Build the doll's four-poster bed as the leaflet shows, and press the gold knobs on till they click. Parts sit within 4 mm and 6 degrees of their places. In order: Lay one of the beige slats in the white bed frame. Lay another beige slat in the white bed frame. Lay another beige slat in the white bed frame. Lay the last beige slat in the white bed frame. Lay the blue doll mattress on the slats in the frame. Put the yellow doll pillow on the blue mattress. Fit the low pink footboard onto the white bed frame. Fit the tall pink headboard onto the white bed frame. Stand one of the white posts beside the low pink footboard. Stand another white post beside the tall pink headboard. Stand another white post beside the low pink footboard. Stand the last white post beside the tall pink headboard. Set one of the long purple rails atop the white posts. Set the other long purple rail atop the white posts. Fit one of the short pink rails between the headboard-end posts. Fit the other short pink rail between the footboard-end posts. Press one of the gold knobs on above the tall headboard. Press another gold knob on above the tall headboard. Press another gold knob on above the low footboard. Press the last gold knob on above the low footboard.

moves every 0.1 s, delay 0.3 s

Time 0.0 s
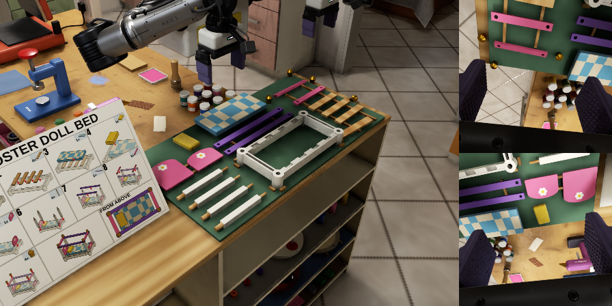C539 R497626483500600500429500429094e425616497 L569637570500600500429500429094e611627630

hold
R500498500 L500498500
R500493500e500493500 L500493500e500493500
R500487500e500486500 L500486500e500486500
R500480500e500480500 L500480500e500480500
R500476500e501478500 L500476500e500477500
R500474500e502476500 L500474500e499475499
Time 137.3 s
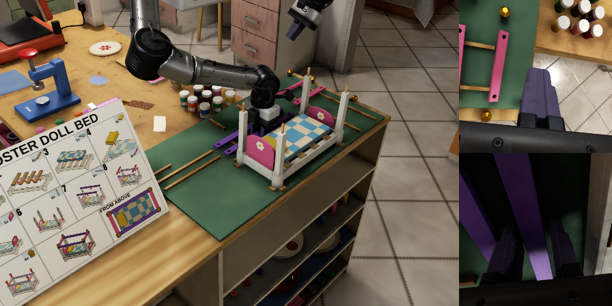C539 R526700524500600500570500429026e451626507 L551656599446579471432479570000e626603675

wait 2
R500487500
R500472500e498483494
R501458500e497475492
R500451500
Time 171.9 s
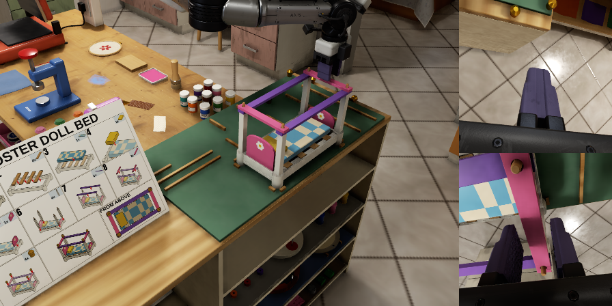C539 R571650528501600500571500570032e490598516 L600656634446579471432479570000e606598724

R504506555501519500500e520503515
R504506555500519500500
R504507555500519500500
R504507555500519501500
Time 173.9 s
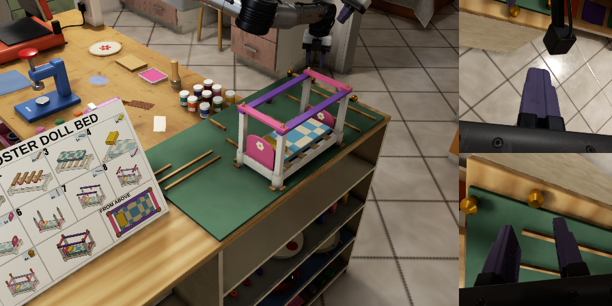C539 R577685608500600500597500474037e520617553 L600656634446579471432479570000e606598724

R501513501500501500500
R501526502
R501531504e497525510
R501527504e496527510
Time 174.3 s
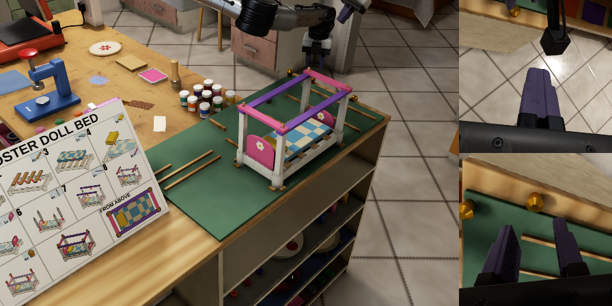C539 R577686608500600500597500474037e520618553 L600656634446579471432479570000e606598724

R500520503e496520507
R500512501499500499500
hold
hold
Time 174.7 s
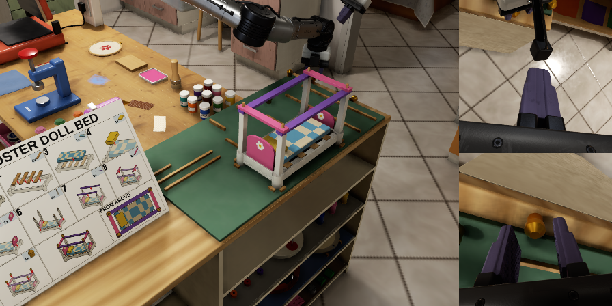C539 R577698609500600500596500474037e519627557 L600656634446579471432479570000e606598724

R500500500
R500501500500500500463
hold
R500500500
hold
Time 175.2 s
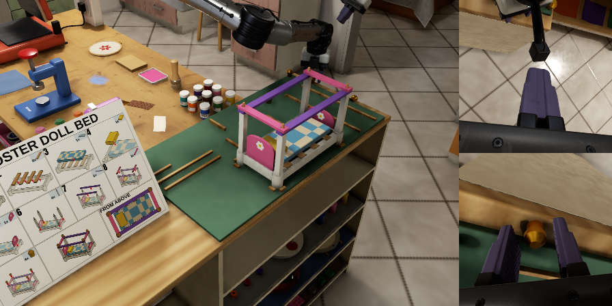C539 R577700609501600499596499474037e519629558 L600656634446579471432479570000e606598724

hold
hold
hold
hold
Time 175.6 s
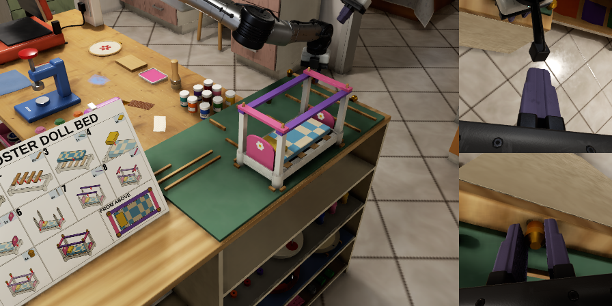C539 R577701609501600499596499474021e519629558 L600656634446579471432479570000e606598724

R500485500
R500469500
R501455500
R500449500
R500445500
R500444499e503468491
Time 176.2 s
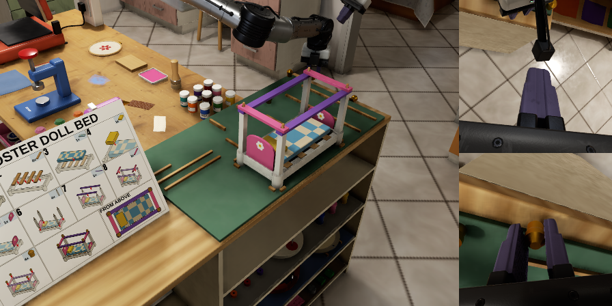C539 R577694609501600499596499474020e519626556 L600656634446579471432479570000e606598724

R500444498e502466491
R499445496
R496448489
R493452479
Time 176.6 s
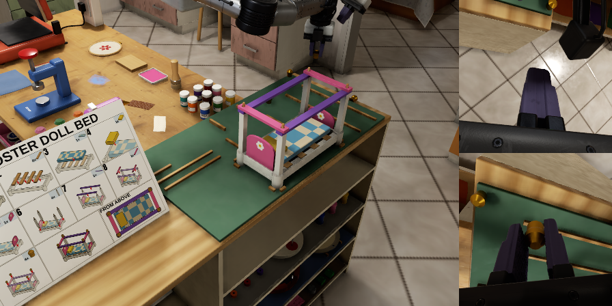C539 R577672609501600499596499474020e520614552 L600656634446579471432479570000e606598724

R490462465
R487473456
R485485450
R484493448e470493464
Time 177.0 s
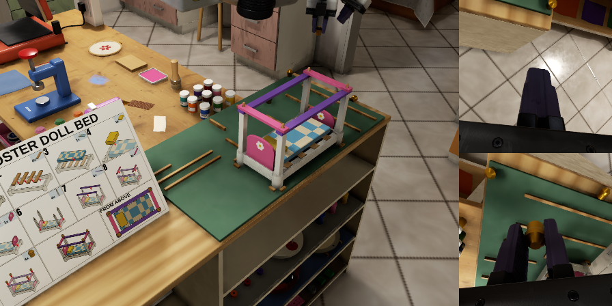C539 R576650604501600499596499474020e519602546 L600656635446579471432479570000e606598724

R483497446
R483498446
R483499446
R484499447
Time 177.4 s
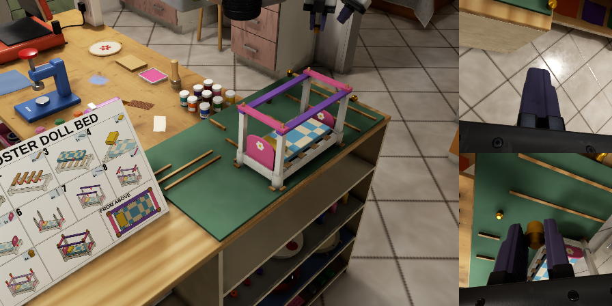C539 R570642585501600500596499474020e508598531 L600656634446579471432479570000e606598724

R484499447
R484499447
R483499446
R483499446e468496483
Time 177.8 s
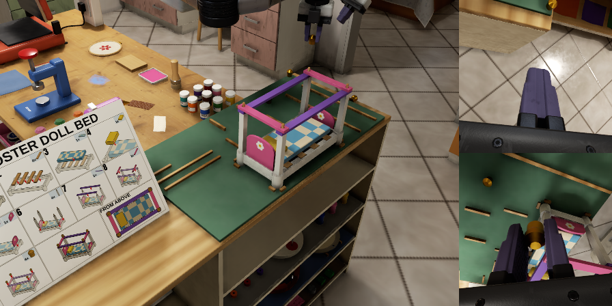C539 R563641562501600500597499474020e493597519 L600656634446579471432479570000e606598724

R484498446
R484498447
R484499447
R483499447
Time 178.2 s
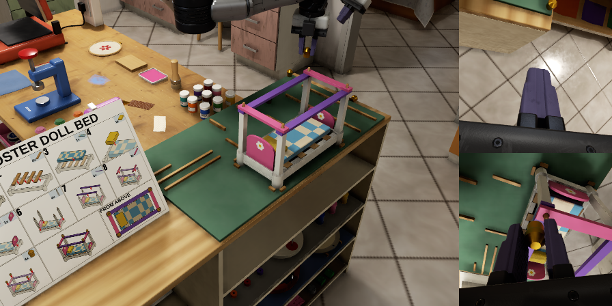C539 R556641539500600500597499474020e479597510 L600656634446579471432479570000e606598724

R483498446
R484498446
R484499446e483497495
R484499447e486497497
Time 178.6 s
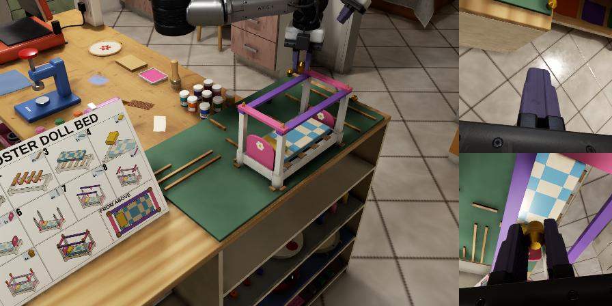C539 R549640517500600500597500474020e468597506 L600656634446579471432479570000e606598724

R483498447e490498497
R483498447e494499498
R484499446e498497500
R485501450
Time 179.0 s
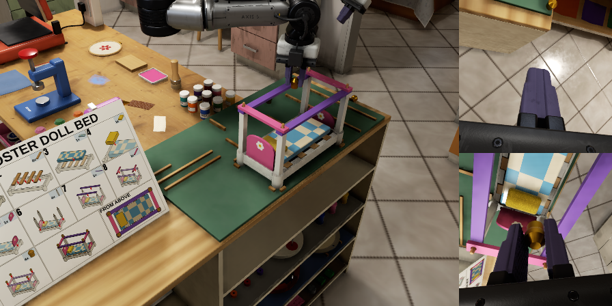C539 R542640494500600500597499474020e461596504 L600656634446579471432479570000e606598724

R490509465
R495517482
R499514495499500500500
hold
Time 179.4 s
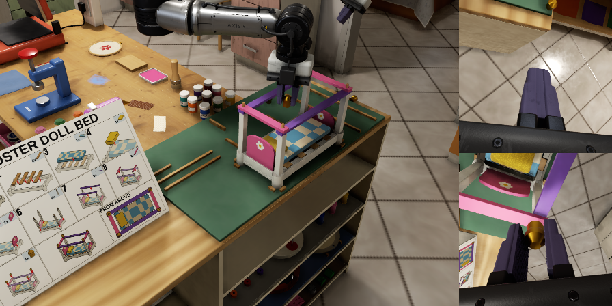C539 R535639472501600500596499474020e459596503 L600656634446579471432479570000e606598724

R500500500
hold
R500502501
R501507501
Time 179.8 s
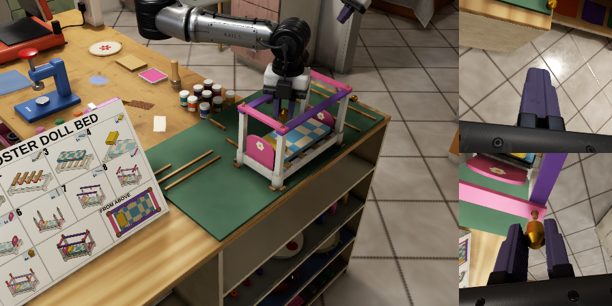C539 R534644468501600499596499474020e460598503 L600656635446579471432479570000e606598724

R501511501
R501511501
R500508500
R500505500
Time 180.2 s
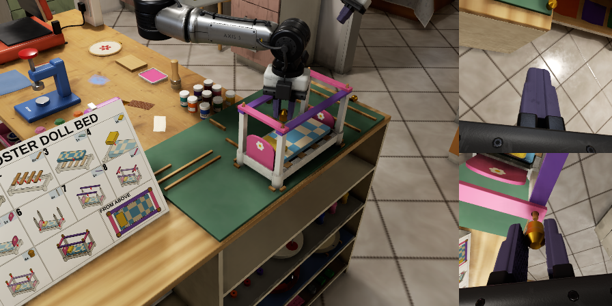C539 R534645468501600499596499474020e460599503 L600656634446579471432479570000e606598724

R500502500
hold
hold
R500502500
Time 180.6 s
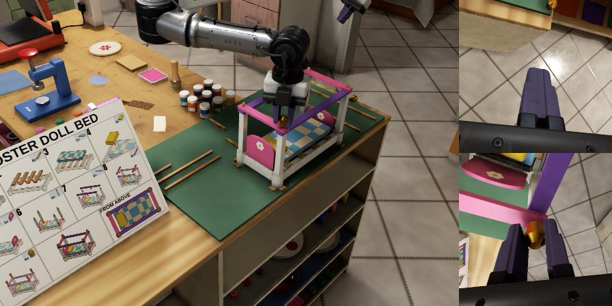C539 R534648468501600499596499474020e460601504 L600656634446579471432479570000e606598724

R500505500
R500507500
R500506500
R500505500
R500504500
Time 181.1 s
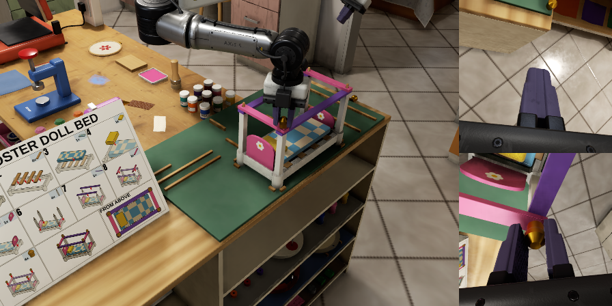C539 R534650468501600499596499474020e460601504 L600656634446579471432479570000e606598724

R500502501
R500500501
R500498500
R500497500
hold
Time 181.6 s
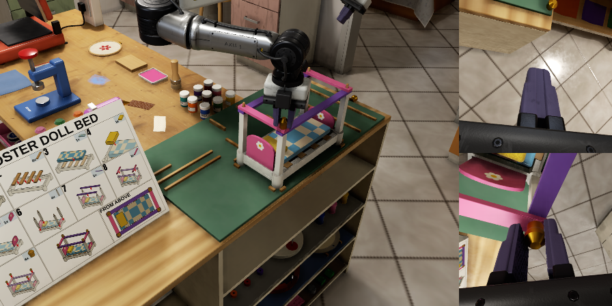C539 R534650468500600499596499474020e460602504 L600656634446579471432479570000e606598724

hold
hold
R500501500
R500502499500500500514
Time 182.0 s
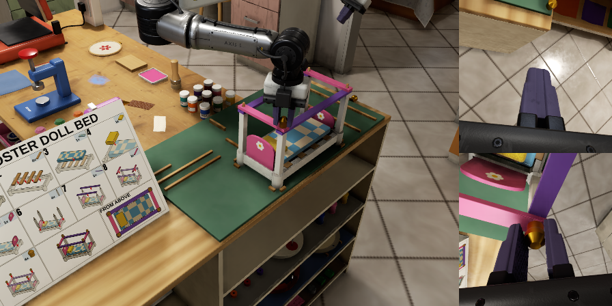C539 R534649468500600499596499474020e460601504 L600656634446579471432479570000e606598724

hold
R500501500
hold
hold
hold
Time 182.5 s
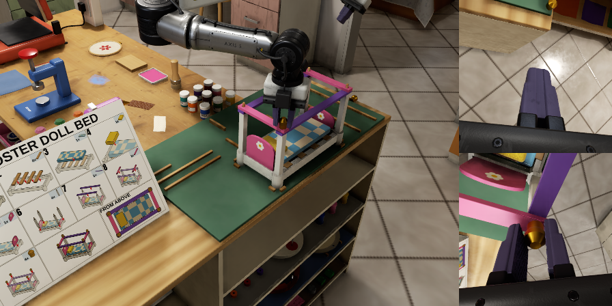C539 R534650468500600499596499474026e460602504 L600656634446579471432479570000e606598724

R501486501 L497500487499503497500
R501473505 L494501473498506494500
R504475520e493486498 L492501459498509491500
R506488538e490492498 L490501453497511490500
